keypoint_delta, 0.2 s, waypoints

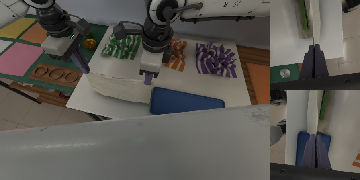R 49 359 230, 0 100 0, 23 0 97, 2. L -194 359 282, 0 100 0, -23 0 -97, 2. Base. Head -6 62. Camera 1326, 0 88 47, 100 0 0

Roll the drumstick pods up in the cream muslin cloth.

R499501496499500492501500501 L499502496500500501498500492 B500500500 E500500
